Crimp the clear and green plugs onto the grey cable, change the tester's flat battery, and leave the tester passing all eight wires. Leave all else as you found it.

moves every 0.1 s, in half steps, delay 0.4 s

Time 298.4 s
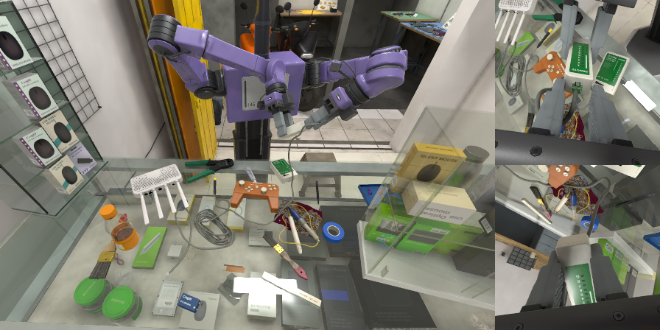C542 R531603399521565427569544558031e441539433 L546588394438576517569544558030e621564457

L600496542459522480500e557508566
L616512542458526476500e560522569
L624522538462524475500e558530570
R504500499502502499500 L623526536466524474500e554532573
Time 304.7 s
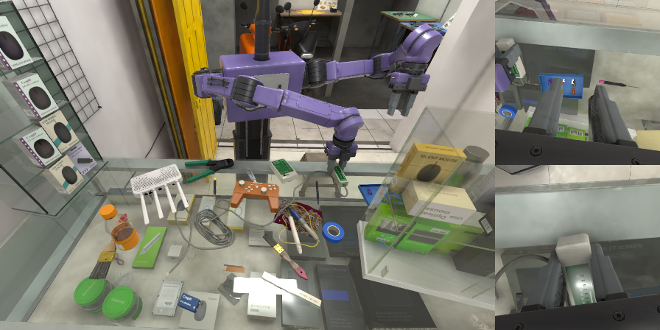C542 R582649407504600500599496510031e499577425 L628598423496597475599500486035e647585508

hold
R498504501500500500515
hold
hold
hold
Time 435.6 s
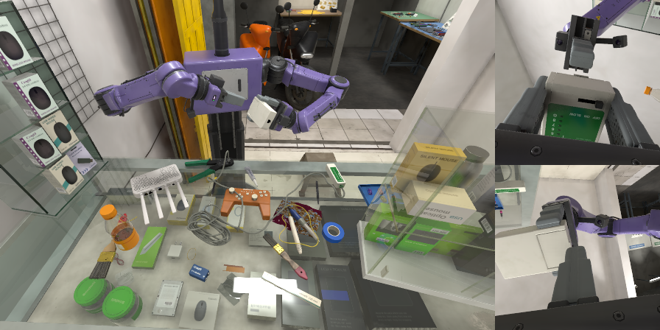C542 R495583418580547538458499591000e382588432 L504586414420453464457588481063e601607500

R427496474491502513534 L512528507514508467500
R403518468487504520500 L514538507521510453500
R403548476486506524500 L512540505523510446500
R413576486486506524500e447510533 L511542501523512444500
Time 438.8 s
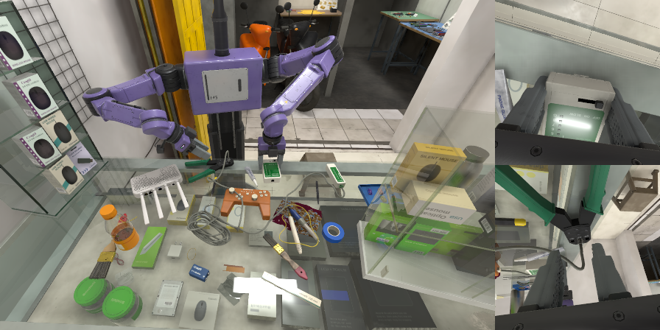C542 R462633414563574521468500595034e358598450 L521651414500600501600500506063e572561470

hold
R499500498
R499500496
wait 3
L501502502502500501525
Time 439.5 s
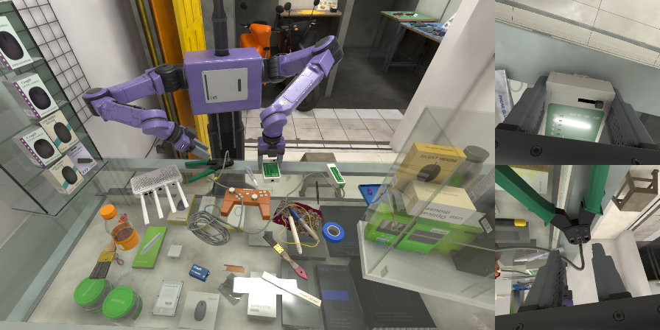C542 R462633414563574521468500595034e358598450 L521651414500600502600500506063e572561470

hold
hold
L500500500
hold
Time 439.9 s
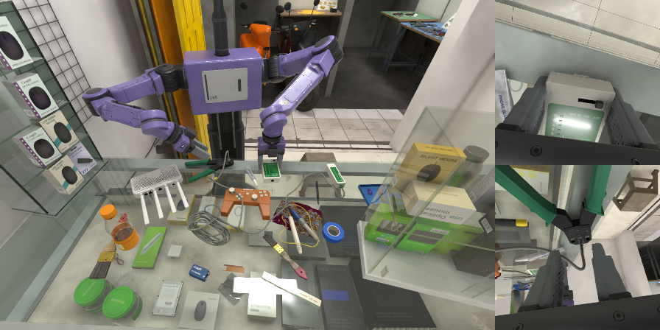C542 R461633414563574521468500595034e358598450 L521651414500600502600500506063e572561470

hold
L500462500
L499426502e504472522
L494402510498500499500e505460534
L481410524496498499500e501458535
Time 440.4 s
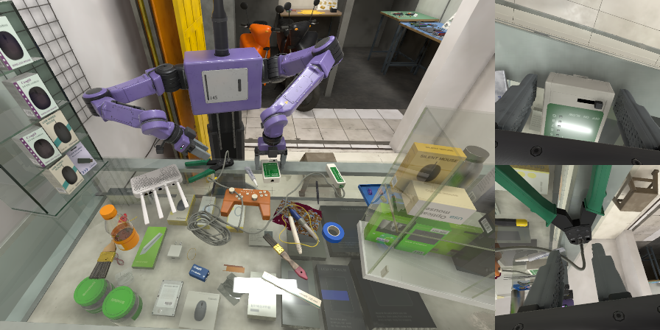C542 R461633413563574521468500595034e358598450 L521651414499600503600500506088e572562470

L449436534487492497500e485452529
L418464540476486496500e461446518
R500500500 L394486545469482494500e437440511
L386494545467482492460e417436505
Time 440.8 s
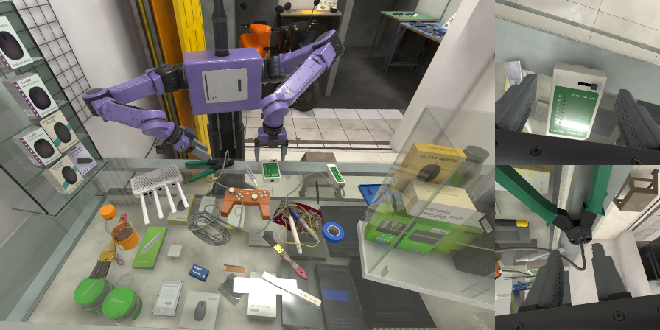C542 R461633413563574521468500595034e358598450 L520639415500600502600500507088e573557473

L384496545467482494460e398436506
R502502501 L386498547469482494460e383440512
R516516506 L392498545470482496479e375446519
R530530511 L401502541472484495500e374458523
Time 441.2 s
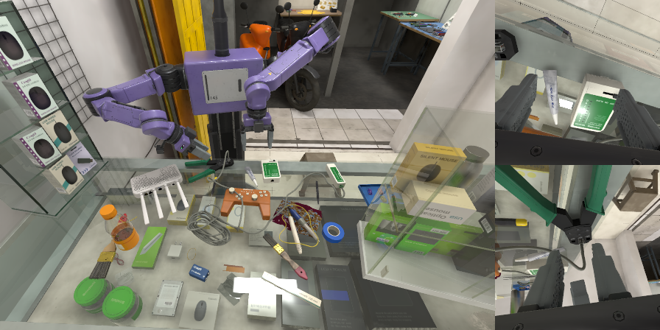C542 R462633413563574521468500595034e358598450 L503632423504599485599499517080e563545478

R539542515 L423512520477488498500
R541542514 L450526499483492498500
R529528509 L483540474
L504546460
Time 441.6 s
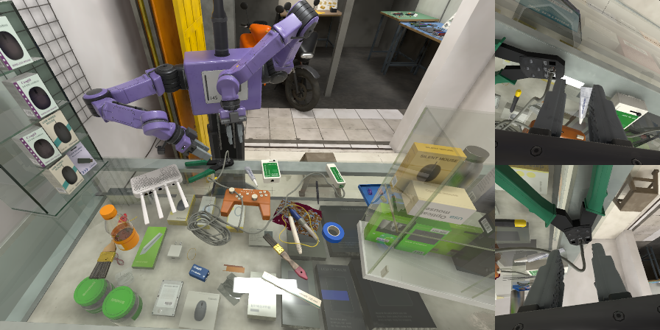C542 R463634414563574521468500595034e358598449 L486631430510594469596498527029e547537479

L512536466
R502500499
hold
hold
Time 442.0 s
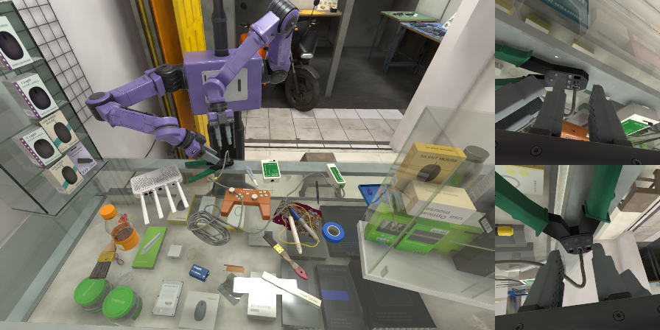C542 R469641416563574521468500595034e361601446 L477636429514591460595500531029e530534481

hold
R506512500
R511524503 L502500499500498500500
R512532505
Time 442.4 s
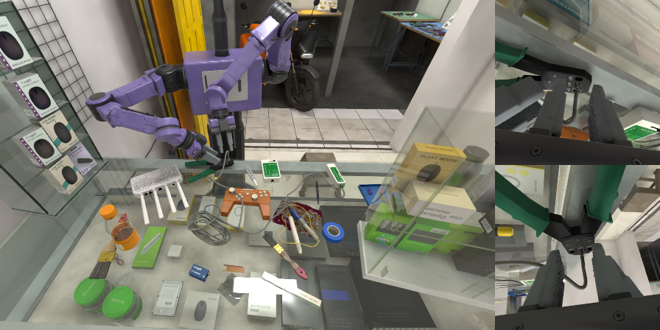C542 R469641416563574521468500595034e362601446 L478640426513591460595500531029e529537478

R509530504 L501502498
R505526503 L503510489
R502526501 L507522480e501516481
R500528500 L511530472
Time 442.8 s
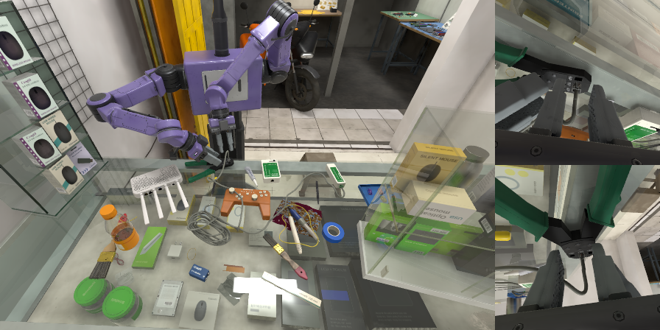C542 R471643416563574521468500595034e362601446 L478640426513591460595500532029e529536478

L512530468
L511522470
L507514473
hold
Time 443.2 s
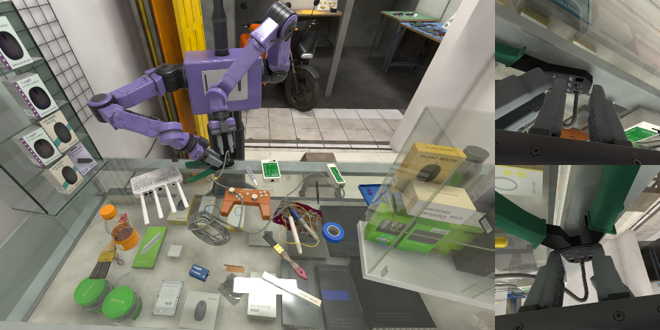C542 R471645417564574521469500595034e363602445 L479642425514591460595500532029e528537476

L503504489
hold
hold
L501502496500500500472
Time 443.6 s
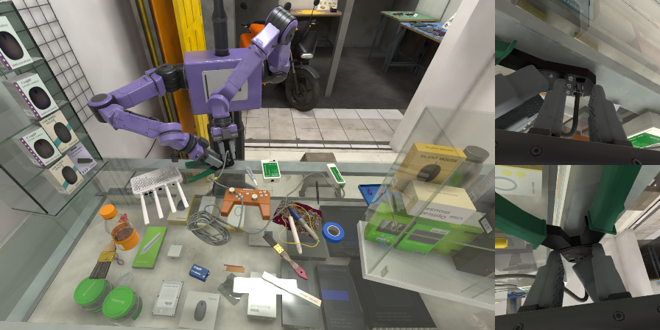C542 R471645417565573522469500595034e363603446 L481646420513591460595500532029e528540473

hold
hold
hold
hold
hold
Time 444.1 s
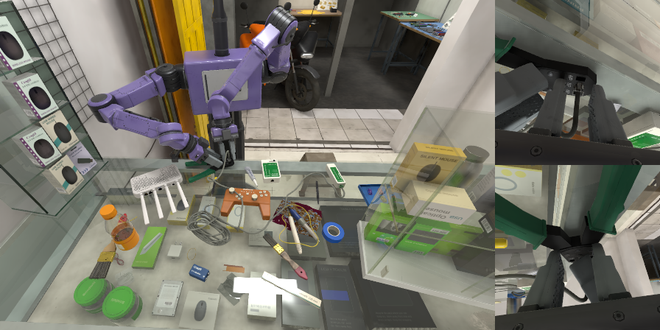C542 R471645417565573522469500595034e363603446 L481646420513591460595500532017e529541473

hold
hold
L500502492
L499504490
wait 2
L500494492
L500486492
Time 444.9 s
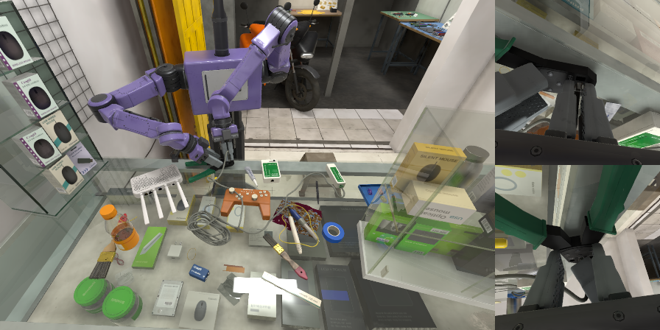C542 R471645417565573521469500595034e363603446 L481646420513591460595500532011e528541473

L500478492
R502528501 L500470492
L500466492e515490509
L500470492e514492507
L500476494
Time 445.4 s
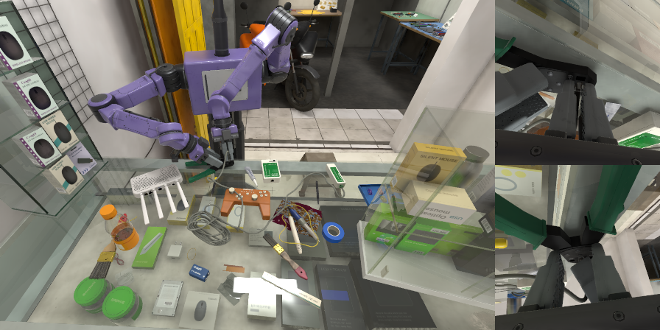C542 R471645417565573522469500595034e363603446 L481645420513591461595500532011e529541473

L501478496
hold
R502526501 L501494496
R502514501
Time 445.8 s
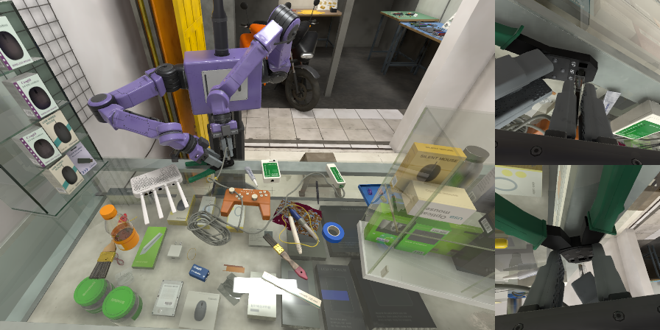C542 R471645417565573521469500595034e363602446 L481640419513591460595500532011e531539474

R502500501
R502486501
R502474501e498496501
R501474502
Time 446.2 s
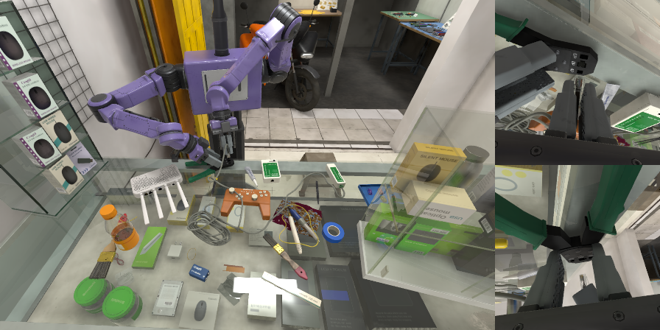C542 R471645417565573521469500595034e363602446 L481637419513591460595500532011e532538475

hold
hold
hold
hold
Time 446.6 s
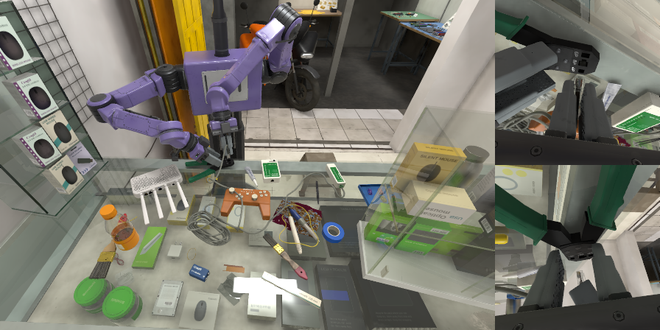C542 R471643417563574521468500595034e363601445 L481637418513591460595500532011e532538475

hold
L501500502
R500500500 L501500504
L501500504
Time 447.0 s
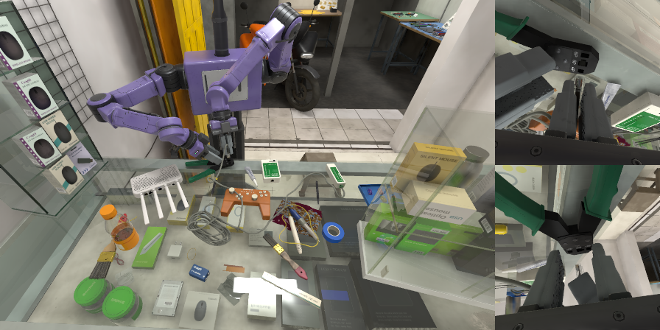C542 R471641417563574521468500595034e363601445 L481637418513591460595500532011e532538475

hold
L501500502
hold
hold
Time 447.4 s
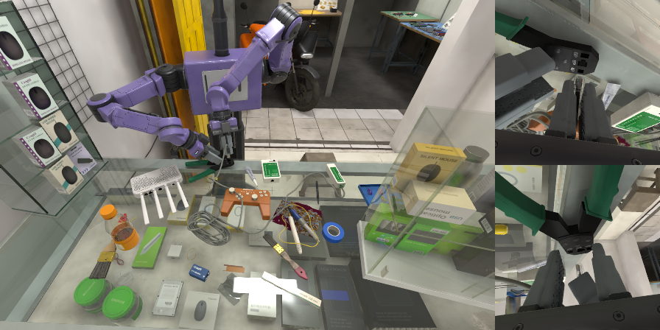C542 R471641417563574521468500595034e363601445 L481637419513591460595500532011e532538475

L501474496
L505446488
L515426477e537490515
R502498501500502500500 L527426468e544494511
R502484499503512503500 L539430459e547500506
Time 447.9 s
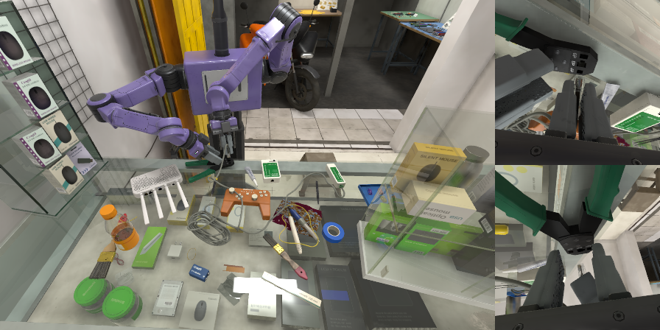C542 R471641417563574521468500595034e363601445 L481637419513591460595500532011e532538476

R501468498506522509540 L547434452e545500507
R501462496509530512540 L549436450e543504505
R505464497509530512540 L551438451
R512472497509532512520 L554444453500502500500
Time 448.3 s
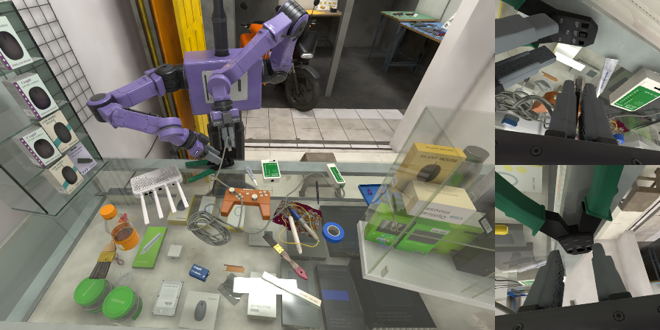C542 R471641417564574521469500595034e363601445 L484625415513591460595500532011e538536478

R518476497510534514500 L558450454502502499500
R522482498510536516500 L564460454504504499500
R526486497510538516500 L567466455504504501500
R529490499510538514500 L573476456507506502500e547526490
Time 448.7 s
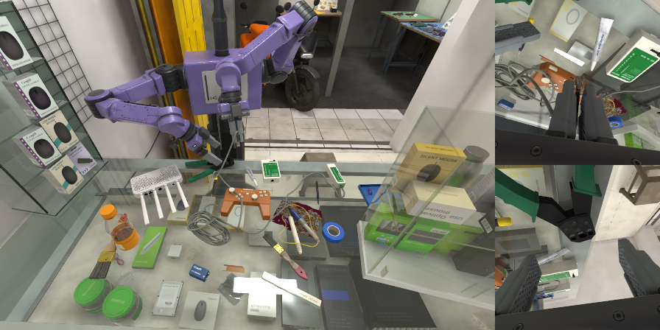C542 R472635416561578514486493599094e362598445 L493613406513591460595500532011e546537479

R531492498510536514500 L576482457509508502500e548530487
R531490498510536514500 L580490458509508502500e546532486
R531492498510538516500 L582494458509510502500e541530489
R532492498510540516500 L582496460509510502500e534532489
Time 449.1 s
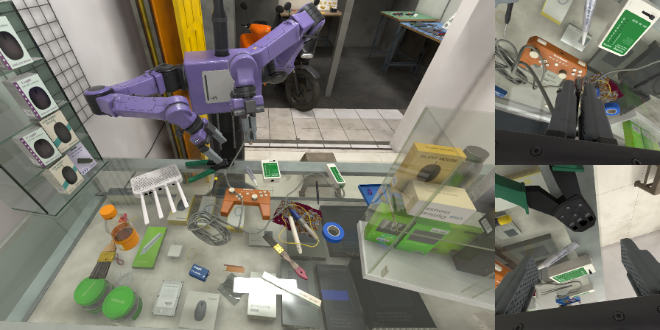C542 R476632416556583505510487599094e366592442 L504606398512592462596500529011e553539479

R532494498510540516500 L582494460509510502500e529532486
R535494499510540516500 L582494460509508502500e525532485
R535496499510538516500 L584494459509508502500e518532483
R535498499510536514500 L585494461511510501500e513532480
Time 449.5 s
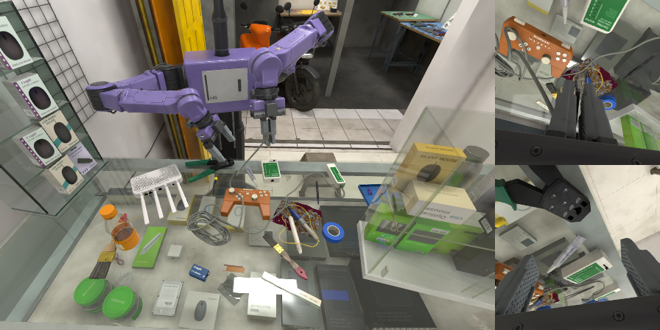C542 R482630415547588498537482591094e375585437 L520604389508595468597500523011e563546477

R536500497508534514500e560472484 L585494461511510501500e506534476
R536500497507532513500 L582494460509510502500
R536504497507530513500 L577496461508508500500
R536506497507530511500 L553496474
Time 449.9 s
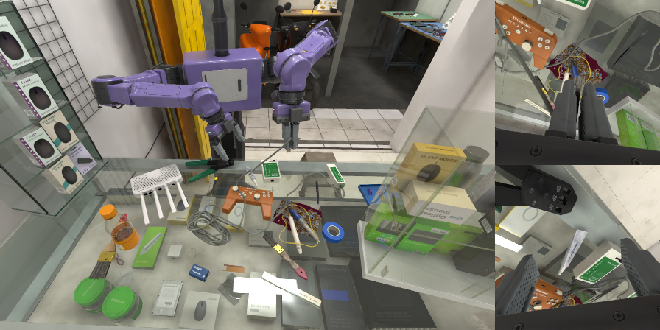C542 R488629415537593494559481578094e385578433 L535603382505596474599500517011e566552473

R536508497507528511500 L526498487502502499500
R541510498507530513500 L506498498
R545510498509532512500
R549512497510534514500e582488499
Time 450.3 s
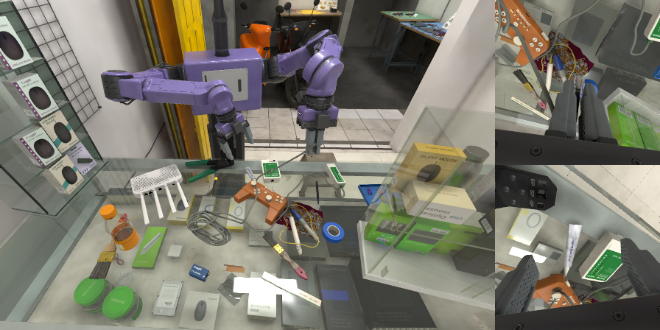C542 R494630414529595492573483566094e394574431 L548602376502598479599500512011e566556470

R550512495509534512500
R550514495508534514500
R550512495507534513500
R551512497507534513500
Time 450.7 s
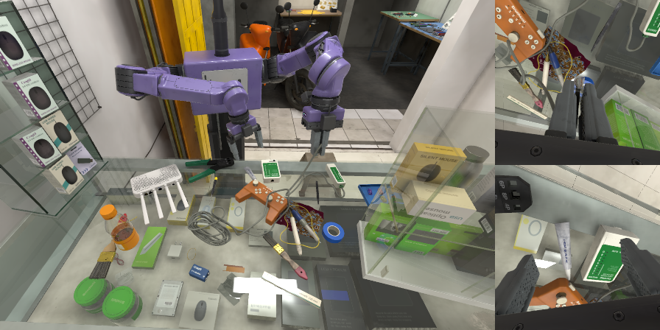C542 R502632414520598492586486549094e406570430 L550602375502598479599500511011e565558468

R549512497509534512500
R551512497510536514500e584518519
R547510496509534512500e582520520
R532508498504522509500
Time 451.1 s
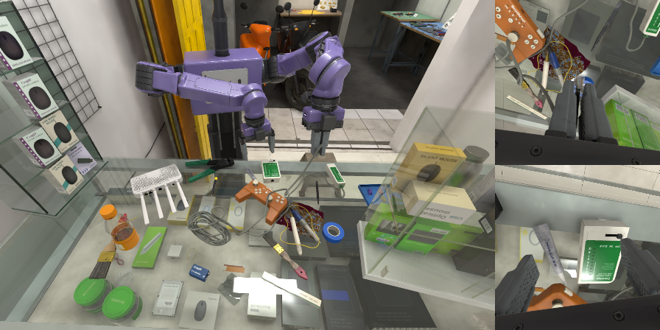C542 R511634413510599494595492529094e422568431 L550602375502598479599500511011e565557468

R516504498501510504500
hold
hold
hold
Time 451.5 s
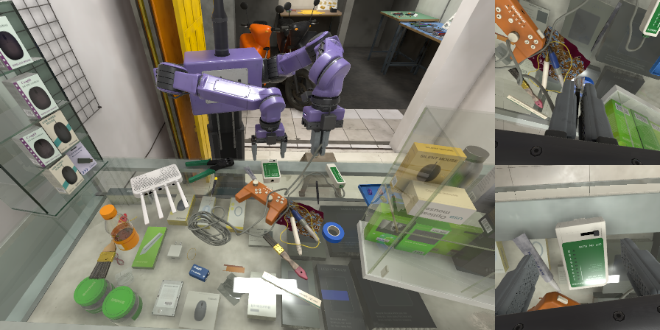C542 R520636412500600500600500506094e440571436 L550602375502598479599500511011e565557468

hold
hold
hold
L500498500
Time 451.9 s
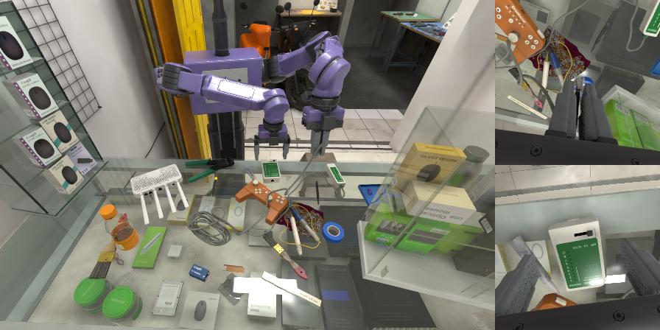C542 R521636412500600500600500505094e441571436 L550602375502598479599500511011e565557468

hold
hold
hold
hold
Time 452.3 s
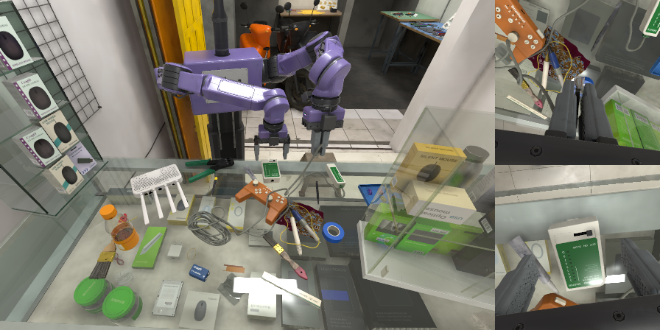C542 R521636412500600499600500506094e441571436 L550602375502598479599500511011e565557468

R499518502500500500492
R499538502
R499552502
R500554500
R500550500e502528493
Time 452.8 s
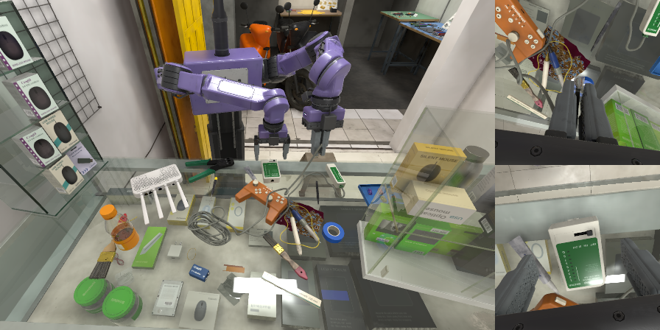C542 R521637412500600499600500506092e441571436 L550602375502598479599500511011e565557468

R500544500
R500530500
hold
hold
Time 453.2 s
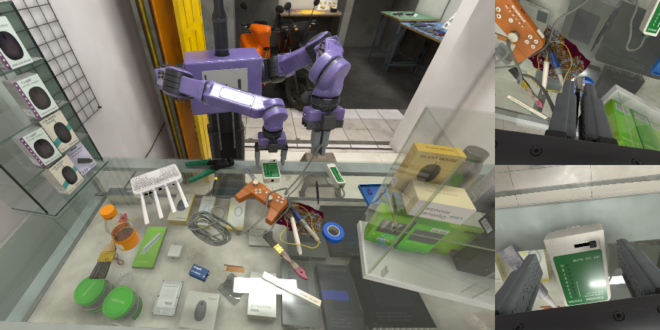C542 R521645412500600499600500506086e441574435 L550602375502598479599500511011e565557468

hold
hold
hold
R500500500500500500460
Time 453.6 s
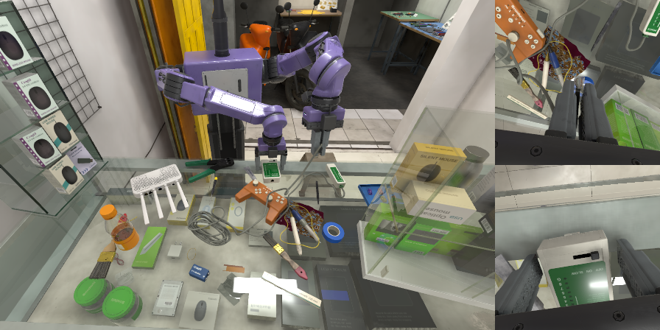C542 R521650412500600499600500506086e442577435 L550602375502598479599500511011e565558468

R498500501500500500460
R498500501500498500460
R500500500500500500490
R500500500500500500490
R500500500500500500490
hold
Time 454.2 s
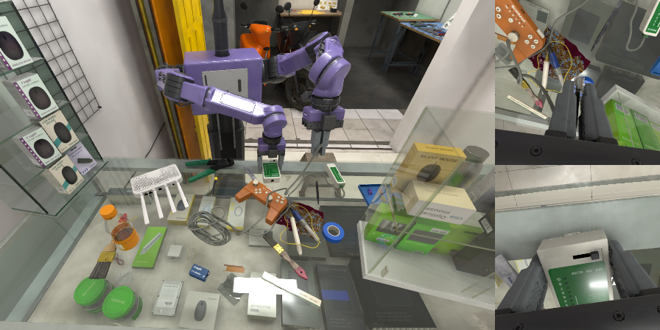C542 R521650412500600499600500506063e442577434 L550602375502598479599500511011e565558468

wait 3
R500482500498500499500
R499466498493498498500
R499456496487496497500
R498458494482492496500
R498460492476490494500e473468501
